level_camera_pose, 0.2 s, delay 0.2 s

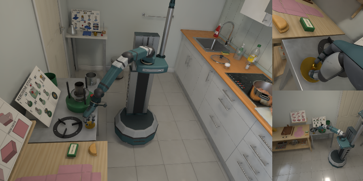R -233 1042 909, 13 98 -15, -77 0 -64, 12, tips 15 27 124, 16 66 125, 6 43 75. Base. Camera 1070, 6 61 79, 99 -10 0
R442760477513598485423500436012t500500500i500500500m500500500 B500500500

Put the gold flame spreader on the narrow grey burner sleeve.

R442760477513598485423500436005t500506500i500494500
